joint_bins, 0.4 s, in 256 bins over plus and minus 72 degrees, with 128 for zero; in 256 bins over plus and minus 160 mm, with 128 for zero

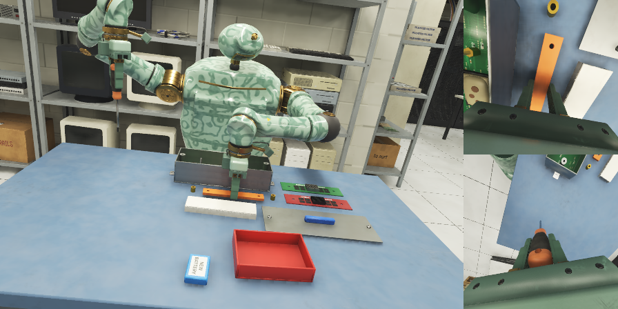R joints 161 61 -113 102 -115 144 -142, 430 -343 275, 1 0 -100, 80 60 1, 31. L joints 102 15 -86 85 125 -114 18, 541 33 18, -1 0 -100, 100 0 -1, 27. Torso joints 206. Base. Camera 1380 -23 463, -93 4 -36, 0 99 12

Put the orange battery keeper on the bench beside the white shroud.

128 128 128 128 128 128 128 0 127 128 128 128 127 129 128 49 128 128 128 128
